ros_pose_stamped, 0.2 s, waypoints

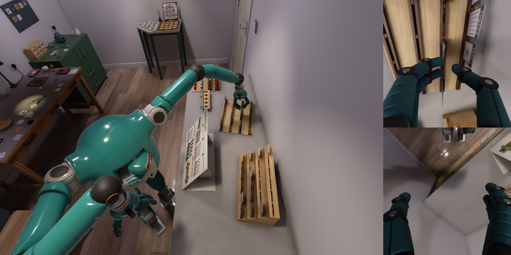R 352 -119 366, 0 0 -100, 0 100 0, 126, tips 0 -75 146, 12 74 147, -12 74 147. L 207 815 114, 19 9 -98, 85 48 21, 15, tips 0 17 145, 12 -15 147, -12 -15 146. Base. Camera 664 -84 1041, -49 43 -76, 73 68 -8
right_pose: {position: {x: 0.3519, y: -0.1190, z: 0.3662}, orientation: {x: 0.001, y: 1.000, z: 0.001, w: 0.001}}
right_gripper: {position: 0.1261}
right_thumb: {thumb_x: 0.0000, thumb_y: -0.0749, thumb_z: 0.1456}
right_index: {index_x: 0.0115, index_y: 0.0736, index_z: 0.1467}
right_middle: {middle_x: -0.0115, middle_y: 0.0736, middle_z: 0.1467}
left_pose: {position: {x: 0.2074, y: 0.8152, z: 0.1137}, orientation: {x: 0.504, y: 0.857, z: 0.088, w: 0.057}}
left_gripper: {position: 0.0147}
left_thumb: {thumb_x: 0.0000, thumb_y: 0.0166, thumb_z: 0.1451}
left_index: {index_x: 0.0115, index_y: -0.0151, index_z: 0.1466}
left_middle: {middle_x: -0.0115, middle_y: -0.0154, middle_z: 0.1462}
base: {forward: 0.0000, left: 0.0000, turn_left: 0.000}

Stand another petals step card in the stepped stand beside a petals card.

right_pose: {position: {x: 0.3520, y: -0.1193, z: 0.3662}, orientation: {x: 0.001, y: 1.000, z: 0.001, w: 0.001}}
left_pose: {position: {x: 0.2031, y: 0.8180, z: 0.1037}, orientation: {x: 0.505, y: 0.857, z: 0.088, w: 0.054}}
left_gripper: {position: 0.0149}
left_thumb: {thumb_x: 0.0000, thumb_y: 0.0160, thumb_z: 0.1447}
left_index: {index_x: 0.0115, index_y: -0.0152, index_z: 0.1465}
left_middle: {middle_x: -0.0115, middle_y: -0.0152, middle_z: 0.1462}
